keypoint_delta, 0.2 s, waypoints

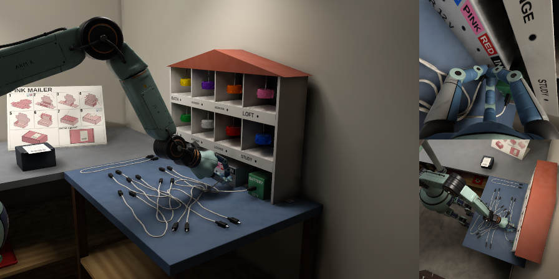R 61 409 1151, 68 52 51, 73 -43 -54, 1, tips 0 -11 146, 1 0 142, -10 9 146. Base. Camera 454, 0 24 97, 100 -1 0

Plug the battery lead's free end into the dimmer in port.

R508501496495498506489502513t500508496i498498499m511491493 B500500500
